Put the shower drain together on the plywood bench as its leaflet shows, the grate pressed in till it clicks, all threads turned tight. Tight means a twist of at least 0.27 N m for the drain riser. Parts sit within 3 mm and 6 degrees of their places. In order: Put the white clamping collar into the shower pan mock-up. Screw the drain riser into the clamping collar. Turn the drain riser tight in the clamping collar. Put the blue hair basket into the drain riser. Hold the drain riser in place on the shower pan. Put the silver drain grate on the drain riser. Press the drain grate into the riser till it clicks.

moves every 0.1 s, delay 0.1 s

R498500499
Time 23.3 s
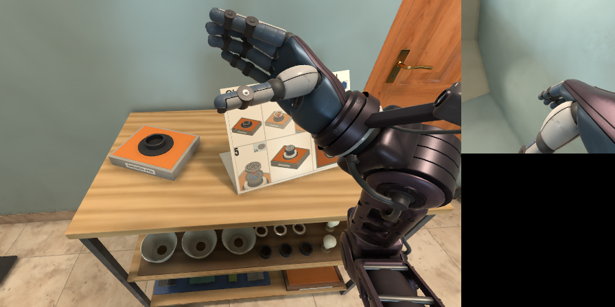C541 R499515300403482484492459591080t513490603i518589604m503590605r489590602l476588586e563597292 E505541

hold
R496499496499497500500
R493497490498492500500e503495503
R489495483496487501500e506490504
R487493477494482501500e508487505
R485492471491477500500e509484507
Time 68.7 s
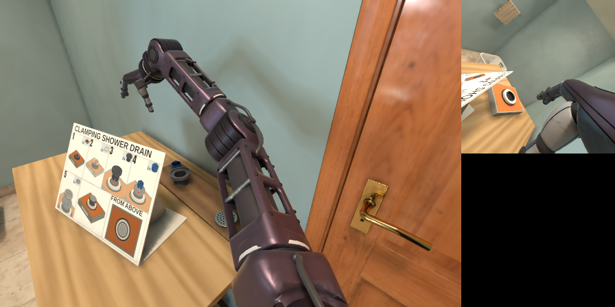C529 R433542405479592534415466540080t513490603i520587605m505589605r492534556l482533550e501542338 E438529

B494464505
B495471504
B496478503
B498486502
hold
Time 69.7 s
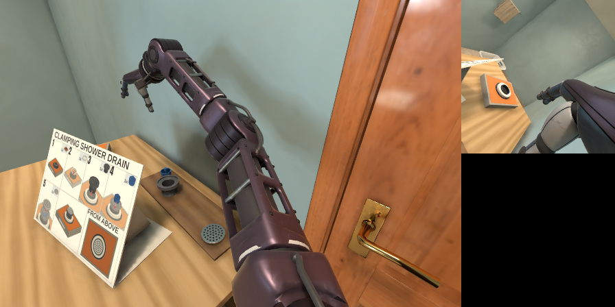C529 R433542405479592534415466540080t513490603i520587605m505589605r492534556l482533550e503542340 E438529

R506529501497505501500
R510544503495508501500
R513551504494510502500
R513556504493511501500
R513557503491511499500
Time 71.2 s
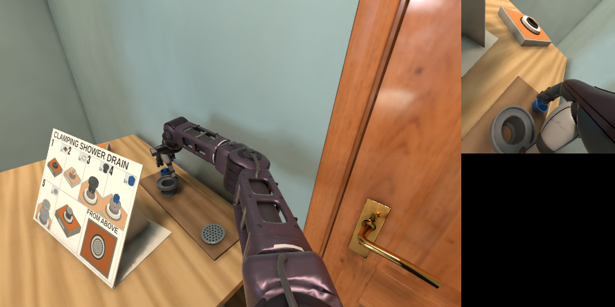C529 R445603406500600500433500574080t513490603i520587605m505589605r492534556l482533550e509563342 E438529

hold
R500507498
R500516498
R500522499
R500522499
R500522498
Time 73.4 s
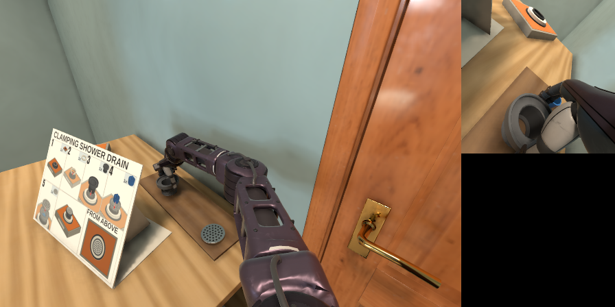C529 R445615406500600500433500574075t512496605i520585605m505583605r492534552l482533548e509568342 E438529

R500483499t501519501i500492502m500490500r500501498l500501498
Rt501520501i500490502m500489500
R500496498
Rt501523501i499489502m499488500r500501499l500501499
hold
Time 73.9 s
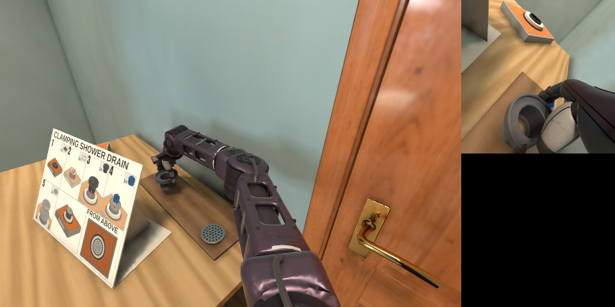C529 R445609406500600500433500574074t513497605i520585605m506583605r492535550l482534545e509566342 E438529

R501496499t501526500i499489502m499486499r500500498
R501484499
R501468499502499501500t502528500i499487502m500485499l500500499
R502452500505497503500t502529499r499501499
R503444501507495505500
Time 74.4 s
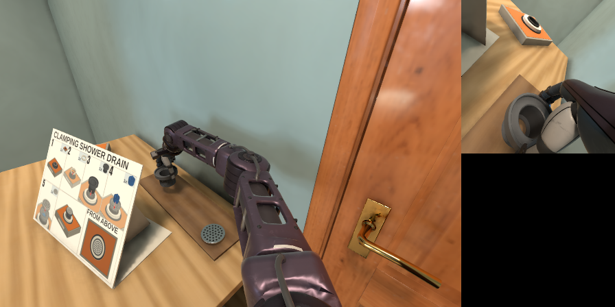C529 R445603406499600501433499574073t513497605i520585605m504582605r492535548l482535544e510564342 E438529

R503440502508494507500
R502440503510493508500e511482499
R500440503512492508500
R497439503512492508500t500529499m501484499l500500499
R494440502512492507500
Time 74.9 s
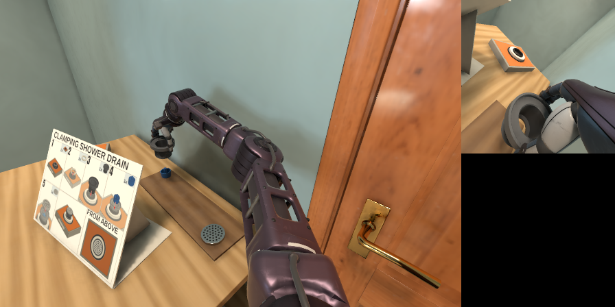C529 R446575409487598516426480565073t513498604i520584605m504582605r491536547l482535544e514555343 E438529

R491440501513491505500
R489441501513491503500
R488443500512491501500
R489450499511492500500
R492458499509494500500
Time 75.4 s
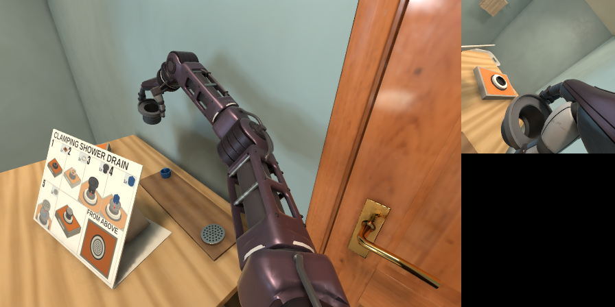C529 R441546411476592532420463547073t513497604i520584605m505582605r491536547l481535543e506545341 E438529

R496476499
hold
R501498499501500500500
hold
hold
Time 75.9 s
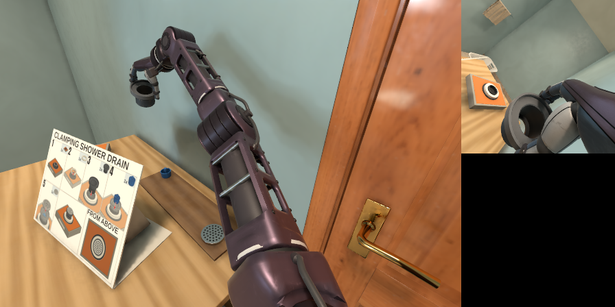C529 R439535412474589538417460539073t513497604i520584605m505582605r491536547l481535543e500538338 E438529

hold
B500502499
B502509497
B504519493
B507530489
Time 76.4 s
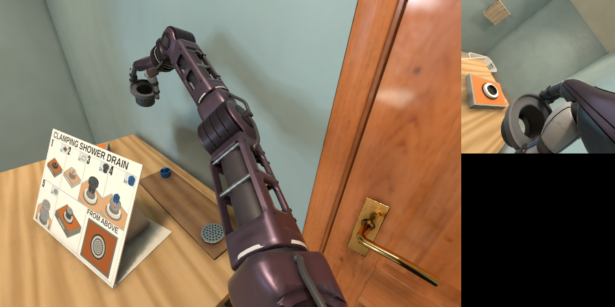C529 R438535411474589538418459539073t513497604i520584605m505582605r491536547l481535543e499538338 E438529

B509540486
B511548483
B512556480
B514562477
R500499497 B515566476
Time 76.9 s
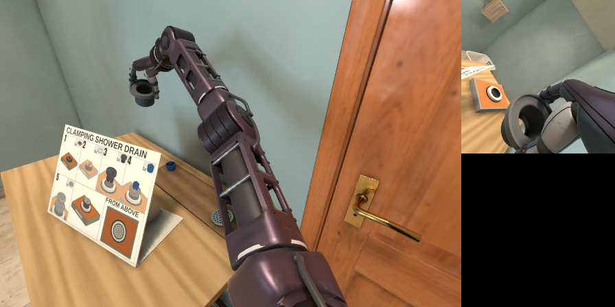C529 R438535411474589538417459539073t513497604i520584605m505582605r491536547l481535543e501538340 E438529

B516570475
B516571474
B516570474
B515568475
B514565477
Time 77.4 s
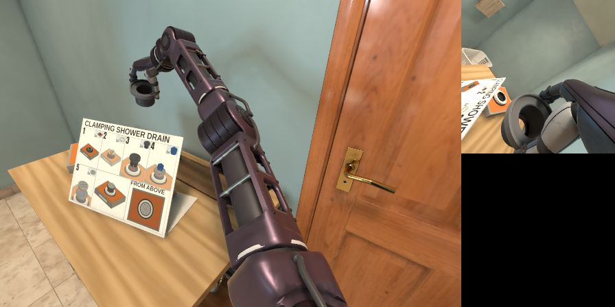C529 R439535412474589538417459539073t513497604i520584605m505582605r491536547l481535543e501538341 E438529

B513560479
B512554480
Rt502530499 B510545483
B509537486
B506528490
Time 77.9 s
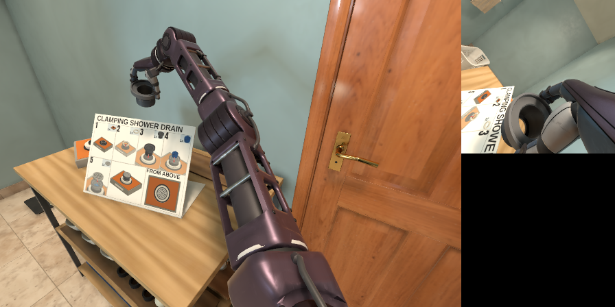C529 R439535412474589538417459539073t513497604i520584605m505582605r491536547l481535543e501538340 E438529

B504517494
hold
B503502499
B505502499
B510504497
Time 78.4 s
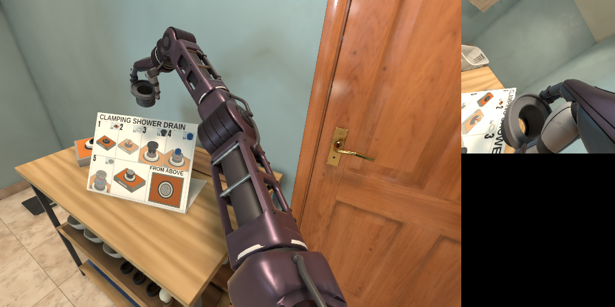C529 R439535412474589538418459539073t513497604i520584605m505582605r491536547l481535543e500538338 E438529

B515505496
B520507495
B524508495
B528510493
B532511492
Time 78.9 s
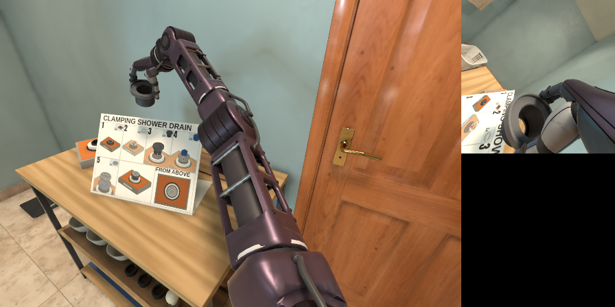C529 R438535411474589538417459539073t513497604i520584605m505582605r491536547l481535543e501538338 E438529

B536513491
B539514491
B543515489
B547516488
B551517487
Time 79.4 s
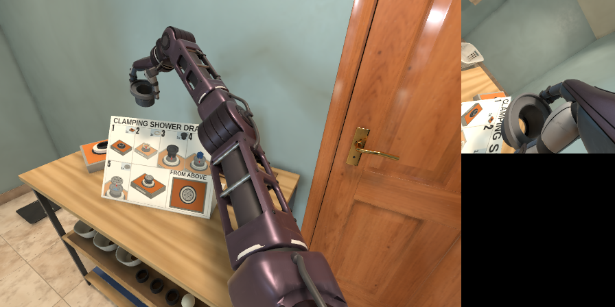C529 R438534411474589538417459539073t513497604i520584605m505582605r491536547l481535543e501538338 E438529

B553518487
B557520486
B559521485
B562521484
B565522484
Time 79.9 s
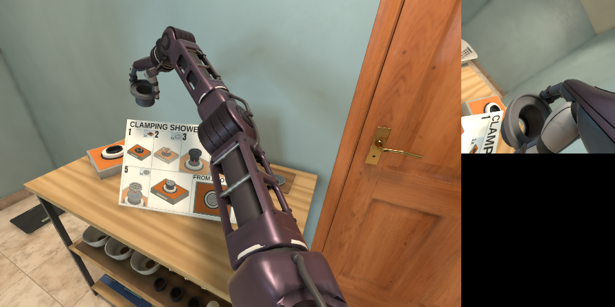C529 R438535411474589538417459539073t513497604i520584605m505582605r491536547l481535543e502538338 E438529

B568523484
B569524483
B570524482
Rt500530499i499488502 B571524482
B574525482
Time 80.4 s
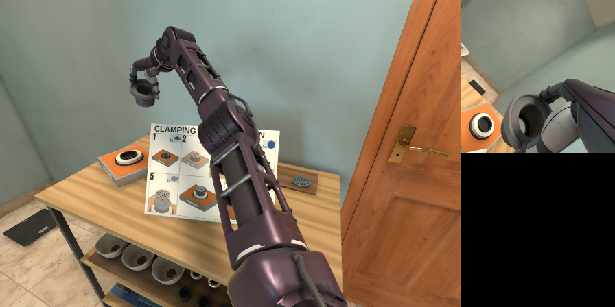C529 R439535412474589538417459539073t513497604i520584605m505582605r491536547l481535543e503538338 E438529

B575525482
B576526481
B575526481
B576526481
B576526481
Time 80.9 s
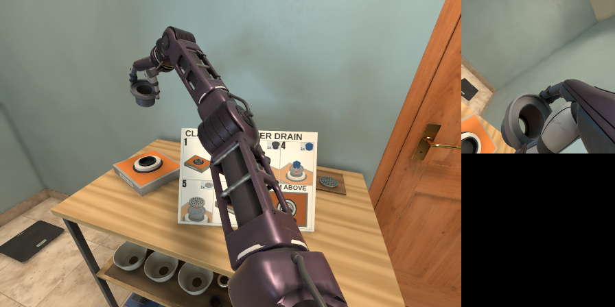C529 R439535412474589538417459539073t512498604i520584605m505582605r491536547l481535543e503538338 E438529

B576526481
B575525481
B575525482
B574525482
B572525482
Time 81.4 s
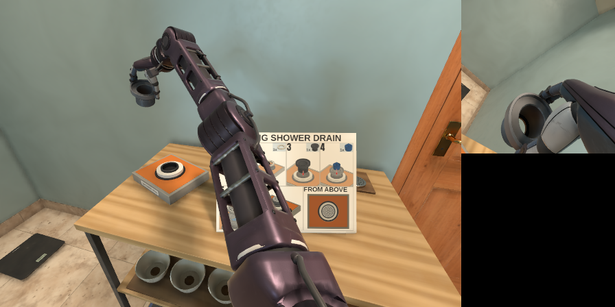C529 R439535412474589538417459539073t512498604i520584605m505582605r491536547l481535543e503538338 E438529

B571524482
B568523483
B566523484
Rt502530499i499489502 B565523484
B562521484
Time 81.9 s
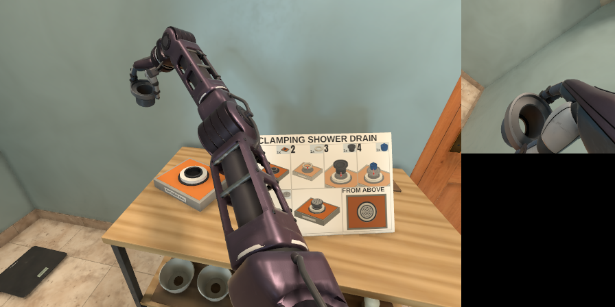C529 R439535412474589538417459539073t512498604i520584605m505582605r491536547l481535543e503538338 E438529

B561520484
B558520486
B554519487
B551518487
B548516488
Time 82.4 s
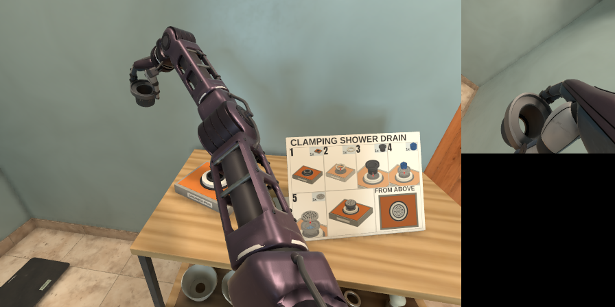C529 R439535412474589538417459539073t513498604i520584605m505582605r491536547l481535543e502538338 E438529

B543515489
B539514490
B536513491
B532511492
B529510493
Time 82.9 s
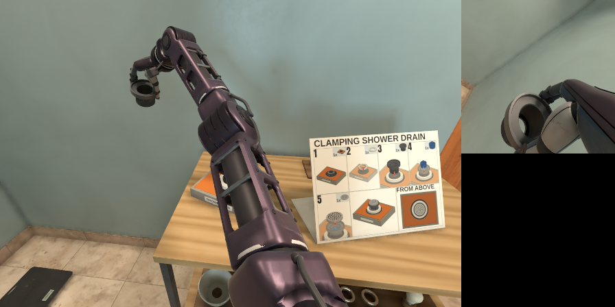C529 R439535412474589538417459539073t513498604i520584605m505582605r491536547l481535543e502538338 E438529

B524509494
B520507495
B516505496
B512504497
B507503498
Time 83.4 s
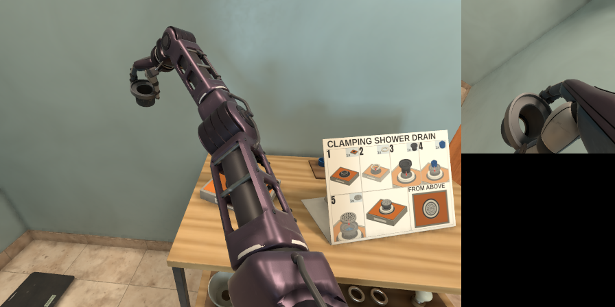C529 R439535412474589538417459539073t513498604i520584605m505582605r491536547l481535543e501538338 E438529

hold
hold
hold
hold
hold
